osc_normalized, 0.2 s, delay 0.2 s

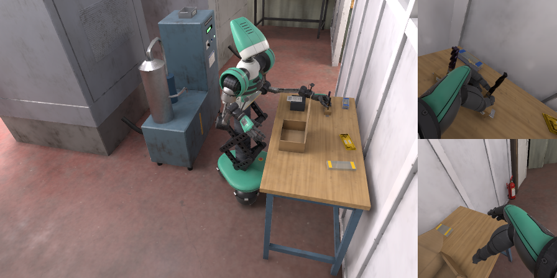R 363 -437 257, 66 45 -61, 58 -82 3, 96, tips 15 -12 123, 21 106 124, 4 106 125, -13 107 122, -28 104 102. L 546 302 67, 78 -41 -46, -47 -88 0, 6, tips 15 -31 124, 15 -61 126, 6 -43 74, -10 -40 66, -21 -39 60. Base. Camera 958 -1647 1302, -50 60 -63, 81 58 -9

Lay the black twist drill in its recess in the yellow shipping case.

[0.000, 0.000, 0.000, 0.000, 0.000, 0.000, -1.00, 0.000, 0.000, 0.000, 0.000, 0.000, 0.000, 0.000, 0.000, 0.000, 0.000, 0.000, 0.000, 0.000, 0.000, 0.000, 0.000, 0.000, 0.000, 0.000, 0.000, 0.000, 1.00, 0.000, 0.006, 0.001, -0.002, 0.000, -0.004, 0.000, 0.000, 0.000, 0.000, 0.000, 0.000, 0.000, 0.000, 0.000, 0.000, 0.000, 0.000]
